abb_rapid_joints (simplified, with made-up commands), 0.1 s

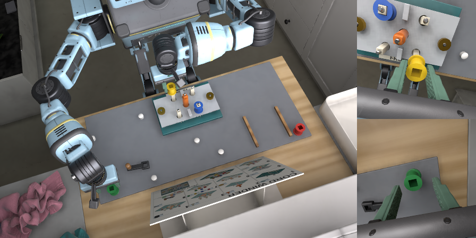R joints 130 38 -87 58 90 -96 20, 669 -355 65, 0 0 -100, 0 -100 0, 56. L joints 143 7 -86 103 -73 92 -84, 407 -44 131, 0 -1 -100, -1 -100 1, 33. Torso joints 249. Base. Camera 1017 -133 1062, -45 7 -89, 30 95 -8
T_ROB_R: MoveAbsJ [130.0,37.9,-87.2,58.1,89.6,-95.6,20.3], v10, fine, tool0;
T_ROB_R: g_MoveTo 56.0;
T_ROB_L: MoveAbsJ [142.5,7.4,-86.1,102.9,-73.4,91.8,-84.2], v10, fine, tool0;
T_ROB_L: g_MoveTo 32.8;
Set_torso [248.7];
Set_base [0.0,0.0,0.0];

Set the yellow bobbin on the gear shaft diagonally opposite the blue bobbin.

T_ROB_L: MoveAbsJ [142.3,7.6,-86.2,103.2,-73.5,91.7,-84.1], v20, fine, tool0;
T_ROB_L: g_MoveTo 0.2;
Set_base [0.0,-0.1,0.0];
